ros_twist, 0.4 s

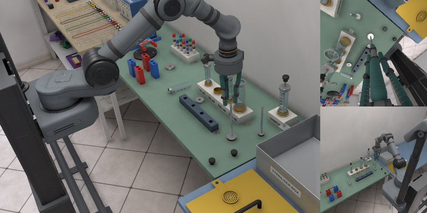R 623 -165 205, -1 0 -100, -26 -96 0, 30. Base. Camera -49 -1088 1069, 31 73 -60, 87 -48 -13

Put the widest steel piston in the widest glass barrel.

twist: {linear: {x: 0.013, y: -0.007, z: -0.063}, angular: {x: 0.00, y: 0.00, z: 0.00}}
gripper: {position: 0.030}
cmd_vel: {linear: {x: 0.000, y: 0.000}, angular: {z: 0.000}}
